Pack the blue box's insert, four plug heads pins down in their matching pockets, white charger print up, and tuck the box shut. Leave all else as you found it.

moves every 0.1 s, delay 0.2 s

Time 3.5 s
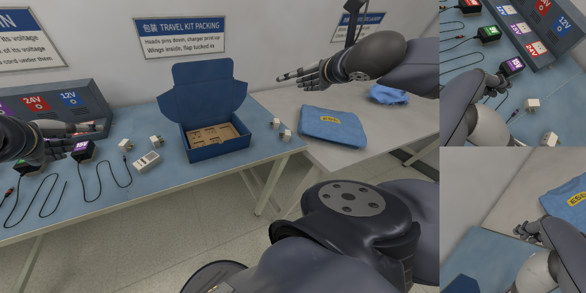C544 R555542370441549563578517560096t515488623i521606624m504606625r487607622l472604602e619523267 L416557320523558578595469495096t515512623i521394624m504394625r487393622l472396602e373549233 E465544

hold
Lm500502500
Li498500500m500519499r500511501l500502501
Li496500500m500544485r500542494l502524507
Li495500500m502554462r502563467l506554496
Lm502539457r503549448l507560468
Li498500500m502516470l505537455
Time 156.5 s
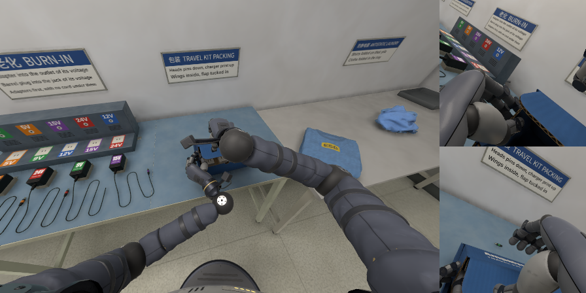C546 R491591348483593531488467594060t515509624i521584625m504584625r488584621l472587610e574588307 L477617352497514599595530498000t517463624i527447626m504452622r488453620l472450609e435631264 E501546

R490511510490493495500 Lm500500501
R494511506493494496500 Lt494479491i493516492
R498507503 Lt497480492i497518492m500502499
Lt498481492m501504497
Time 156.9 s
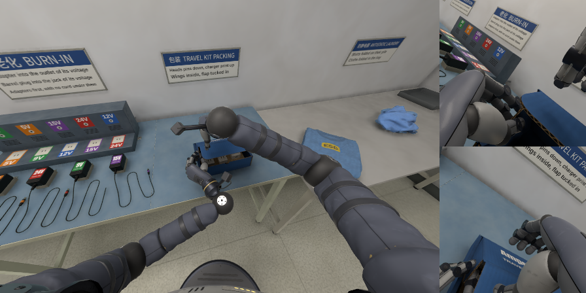C546 R485596353490599513475485596060t515509624i521584625m504584625r488584621l472587610e569585309 L477617352497514599595530498000t515462624i522446626m504451623r488453620l472450609e435631264 E501546

hold
hold
R501506500 Lt499488495i503513494m500503498
R501511500501499500500 Lt500497499i501503499m500501500
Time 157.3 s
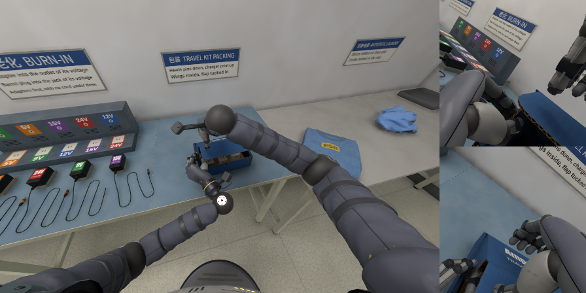C546 R485597353491599512473486595060t515509624i521584625m504584625r488584621l472587610e569585309 L477617352498514599595531498000t514462624i517448625m505450623r488453620l472450609e435631265 E501546

R502513500 Lt500501500i499499500m500499500r500499500l500499500
R502511500 L501500498t499502500i498498500m500497500r500497500l500497500
R502506500501500501500 L501499487t499503500i499497500m500496500r500496500l500496500e496501496
L500497476499500501500t499505500i499494500m500493501r500492501l500493500
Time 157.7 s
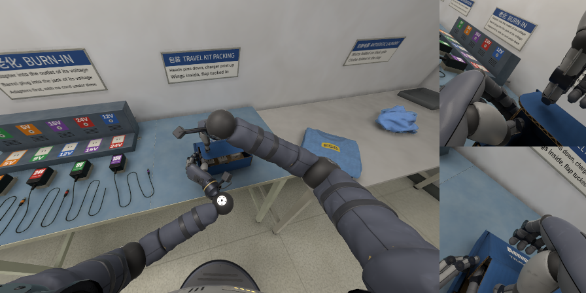C546 R485601353491599513472485595060t515509624i521584625m504584625r488584621l472587610e570588308 L477617352498514599595531498001t515464624i517446625m505449623r488453620l473449609e434631264 E501546

L495497475496503505500t500514500i501486500m500486501r500484501l499482500
L489499482492506509500t501517499i501485500m500482501r500481501l498480500e477502481
L484501491490508511500t501511500i503487500m500487501r500486501l500485500e474500479
L482503498490509512500m500492501r500489501l501492499
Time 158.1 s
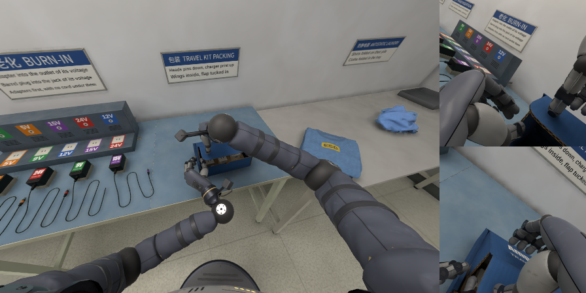C546 R485602353490599514472484595060t515510624i521584625m504584625r488584621l472587610e570589307 L476617343500518598593536493022t514474624i517436625m504438624r488440621l472435610e428632259 E501546

L483504505490510513500t500500501i503497500m500496501
L484504510490510513500
L486504513490511512500t500499500l500499500
L487504514490511512500
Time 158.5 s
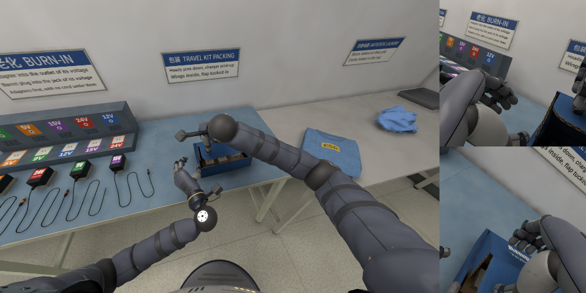C546 R485602353490599514472484595060t515509624i521584625m504584625r488584621l472587610e571589307 L469619343508534594583549474040t515481624i520426625m504426625r488426622l473424609e414629255 E501546

L488504515491512511500
L489504516491513511500
L490504516491513511500
L491504517492513511500
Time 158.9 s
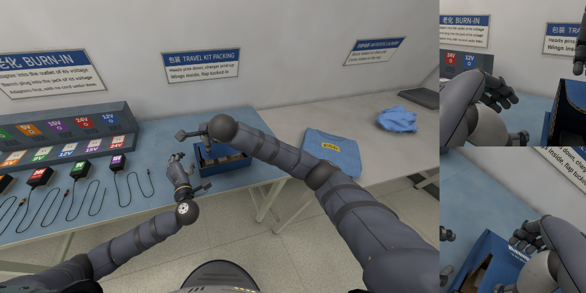C546 R485602353490599514472484595060t515509624i521584625m504584625r488584621l472587610e571589307 L464621349517549585568557454040t515481624i521426625m504426625r488425622l472423609e401622258 E501546

L492504518492514510500e473475513
L493504518492514509500e474473514
L493504518492515509500
L494504518492516509500
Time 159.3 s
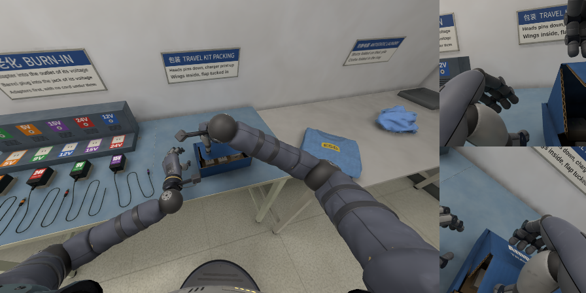C546 R485602353490599514472484595060t515509624i521584625m504584625r488584621l472587610e571589307 L461623356524562574547560435040t515481624i521426625m504426625r488425622l472423609e390612263 E501546

L495504519493516508500
L496504519493516508500
L496505519493516507500
L496505519493517506500
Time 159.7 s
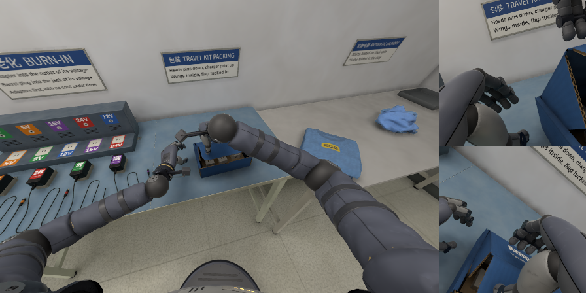C546 R485602353490599514472484595060t515509624i521584625m504584625r488584621l472587610e571589307 L459626363531573560522556420040t515481624i521426625m504426625r488425622l472423609e383601269 E501546

L497505519493517506500
L499505519494517505500
L501505519494517505500
L503506518494518504500e501460531
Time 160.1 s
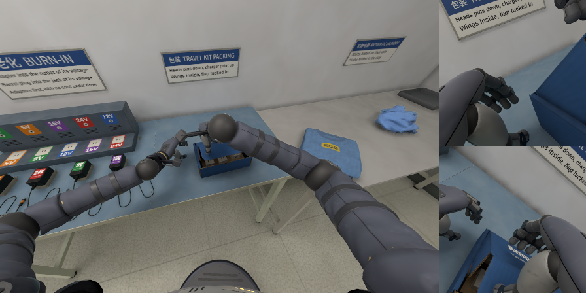C546 R485602353490599514472484595060t515509624i521584625m504584625r488584621l472587610e571589307 L458629371537582544496549413040t515481624i521426625m504426625r488425622l472423609e379590276 E501546

L505505517495517503500e506455535
L507506515495516502500e512453536
R500505501 L510506511495515502500
R500512502 L510505508496514502500
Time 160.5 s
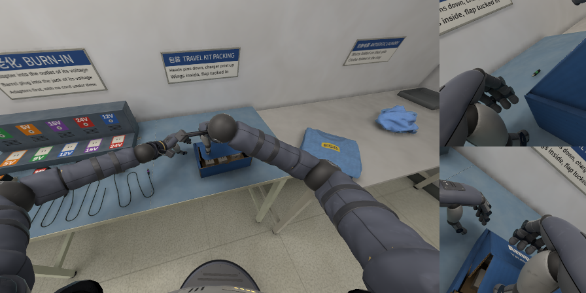C546 R485602353490599514472484595060t515509624i521584625m504584625r488584621l472587610e571589307 L460632378541587527471541413040t515481624i521426625m504426625r488425622l472423609e382572290 E501546

R499516504 L509503502497511501500
R499516506501500500500 L506502496497507501500
R497515508 L503502494498504501500
R496514511
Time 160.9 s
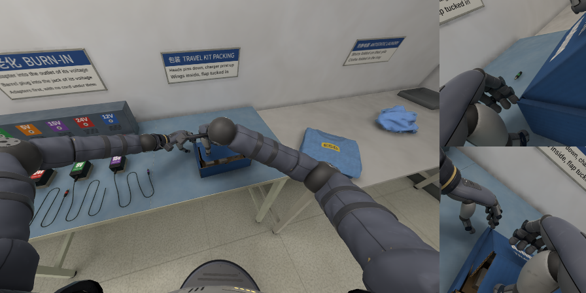C546 R485606354490599513472484595061t515509624i521584625m504584625r488584621l472587610e570591306 L463633380544589515455536418040t515481624i521426625m504426625r488425622l472423609e390558301 E501546

R496514512503500501500t500503500
R498515510507500502500e505507495
R500517504511501503500t501507500
R502517497515501505500t501509500
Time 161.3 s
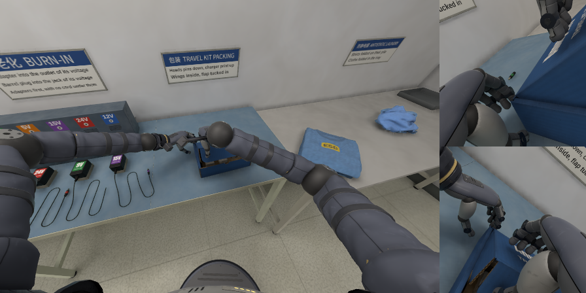C546 R483612358490598516472481594066t514504624i521584625m504584625r488584621l472587610e571593305 L464633379543589513453535419040t515481624i521426625m504426625r488425622l472423609e390557302 E501546

R503518494517500505500t501510500
R503517493517500505500t500509500
R501514495512500504500t500508500
R500508498m500498500
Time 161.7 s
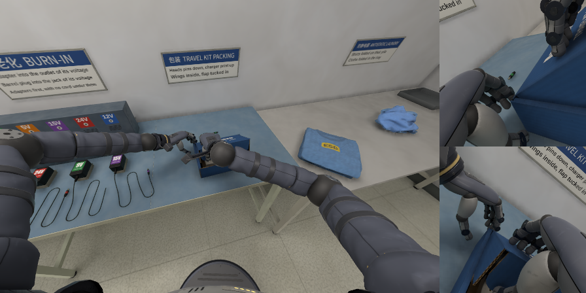C546 R484617358485593534474463589063t515507624i521584625m504585625r488584621l472587610e575600300 L464634379543589513453535419040t515481624i521426625m504426625r488425622l472423609e390557301 E501546

Ri500498501
Rt500505501
Rt500503501i500499501m501498500r500501500l500502500
R501503500495500498500t501501501i500501500m501499500r500503500l500503500
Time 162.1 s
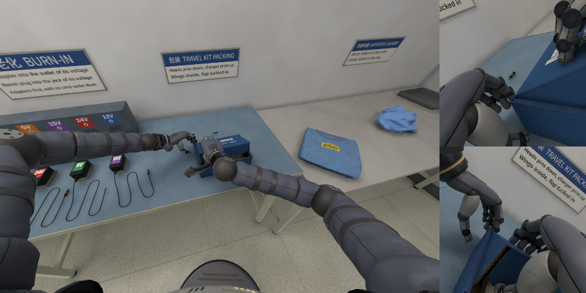C546 R484620356482588543475453585061t515510624i521586625m504586625r488585621l472587610e577604296 L464634379543589513453535419040t515481624i521426625m504426625r488425622l472423609e390557301 E501546

R502503498488500496500
R501503497484500495500t500501500m500499500r500501500e494486512
R501505497482500495500t500503500i500499500r500496500l500497500
R501506498481500495500t500507499i500497500m500496500l500497500
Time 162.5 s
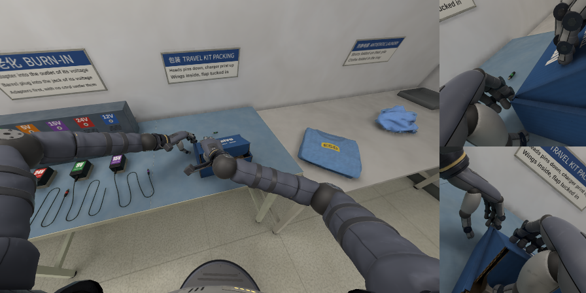C546 R484620355484593534474463589066t515508625i521588626m504589625r488588621l473588610e576601299 L464634379543589513453535419040t515481624i521426625m504426625r488425622l472423609e390557301 E501546

R501507499481500494500m500496500l500498499
R501510499484500495500l499502498
R501513499488500496500t500507500i500497500m500494500r500498500l499502498
R501515499492500498500t500509500i500496500m500492500r500498500l499500498
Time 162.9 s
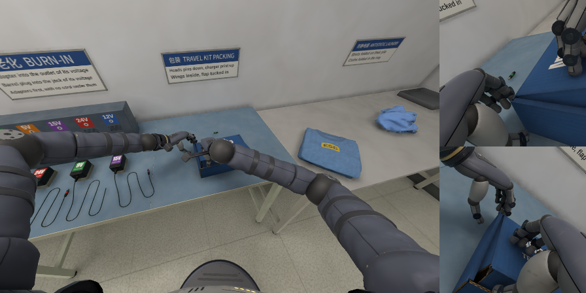C546 R485622354491599511472487595065t515509624i521586626m504591625r488584621l474582611e571597303 L464634379543589513453535419040t515481624i521426625m504426625r488425622l472423609e390557301 E501546

R501515499t500510500i500496500r500498500
R500512499t500506500i500498500r500498500l500499500
Rm500492501r500497500l500498500
R501511499t500502500
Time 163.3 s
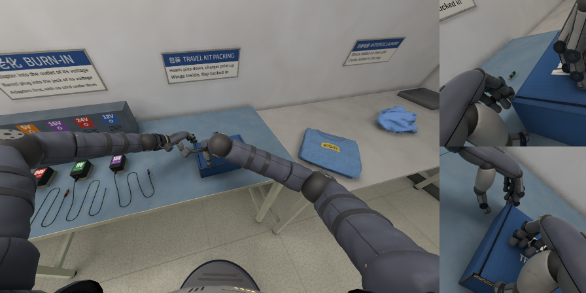C546 R485625354493600504472495596059t515513624i521582626m504590624r488582621l472583609e570597303 L464634379543589513453535419040t515481624i521426625m504426625r488425622l472423609e390557302 E501546

Rt500501500i500501500
Rt501500500m500493501
R501512499i500502500
R501514499
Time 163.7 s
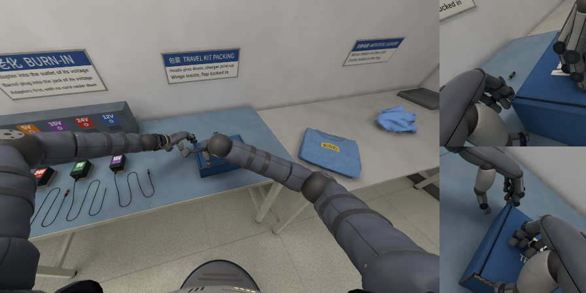C546 R485625354493600504472494596060t515512624i521583626m504589625r488579622l472581609e570597303 L464634379543589513453535419040t515481624i521426625m504426625r488425622l472423609e390557302 E501546

R501515498t501500500
Rt501500500
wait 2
R501499499t500500501 L495498505
R503483499497500500500t500497501i500502500m500497501r500508500l500508500 L489495508
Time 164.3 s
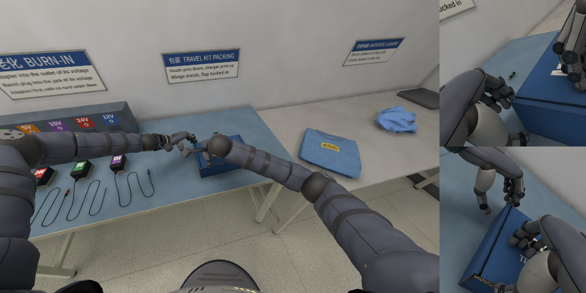C546 R485625354493600504471494596061t515511624i521584626m504589625r488579622l472581609e570597303 L464634379543589513453535419040t515481624i521426625m504426625r488425622l472423609e390557302 E501546

R511466499498500506500e515488504 L482488505
R522455498499499512500t500496500i500502500m500502500l501503500 L479480496
R532457498499499515500l500501500 L477474489
R539462499499499515500l500501500 L477473485
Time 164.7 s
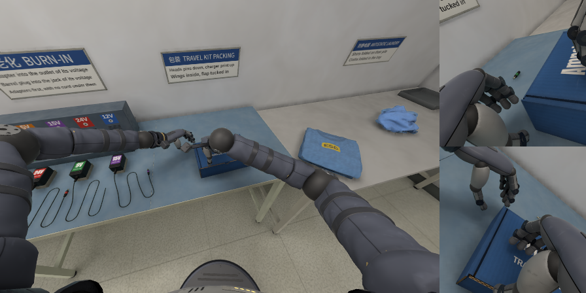C546 R488616352488599502472495596062t515509625i521586626m504586626r488586622l472588609e577593303 L459630380543589513453535419040t515481624i521426625m504426625r488425622l472423609e389550299 E501546

R543470501499499514500 L477474484
R545475502499498514500 L479474483e483478477
R545479503499498514500 L482476483e484483477
R544483502499499513500 L485479483e486486478
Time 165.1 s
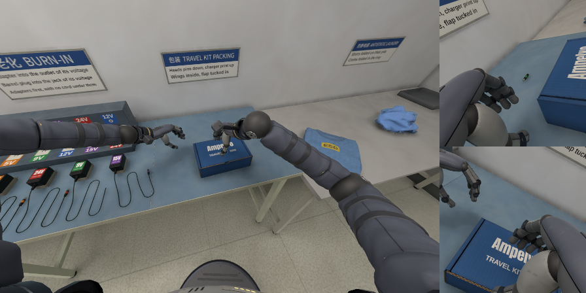C546 R504601353467594500472490595065t515507625i521586626m504587625r488587622l472589609e595593295 L449618374543589513453535419040t515481624i521426625m504426625r488425622l472423609e382540291 E501546

R537487502499499511500 L488482486e489489482
R528491502499499508500 L491487490e492492486
R515496502499500504500 L494493495e496497493
Le499499498
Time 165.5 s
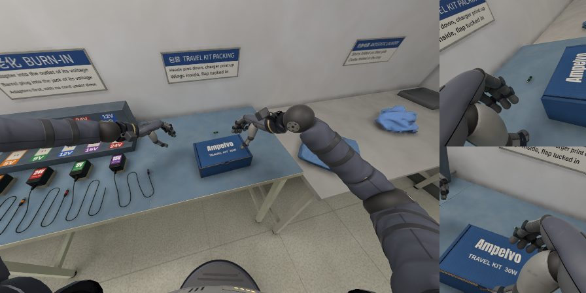C546 R520593354451587499472485595065t515507625i521586626m504587625r488587622l472589609e608592285 L442610368543589513453535419040t515481624i521426625m504426625r488425622l472423609e376535283 E501546

hold
hold
hold
hold
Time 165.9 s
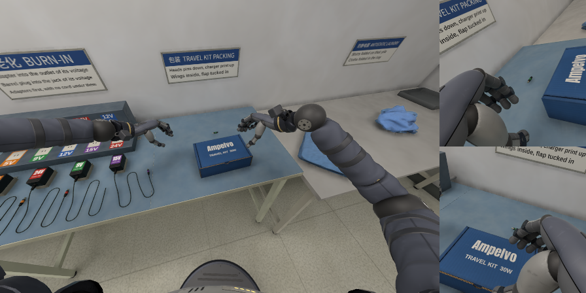C546 R523593354449586498472485595065t515507625i521586626m504587625r488587622l472589609e609592284 L442609367543589513453535419040t515481624i521426625m504426625r488425622l472423609e376535282 E501546

hold
hold
hold
hold
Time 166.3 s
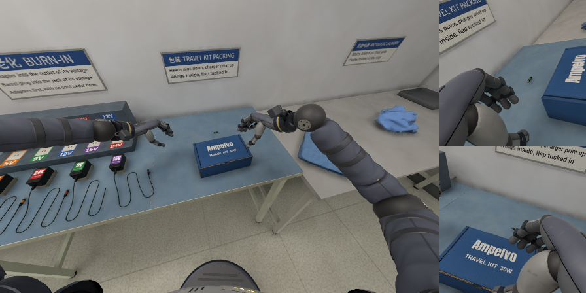C546 R523593354449586498472486595065t515507625i521586626m504587625r488587622l472589609e609592284 L442609367543589513453535419040t515481624i521426625m504426625r488425622l472423609e376535282 E501546

hold
hold
hold
hold
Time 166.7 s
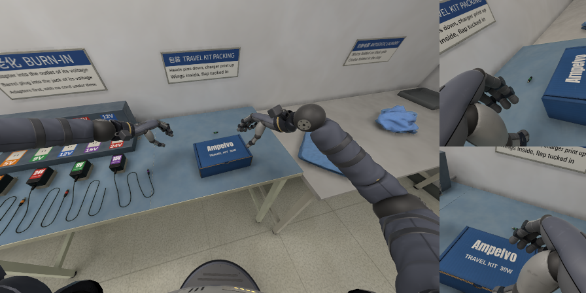C546 R523593354449586498472486595065t515507625i521586626m504587625r488587622l472589609e609592284 L442609367543589513453535419040t515481624i521426625m504426625r488425622l472423609e376535282 E501546

done
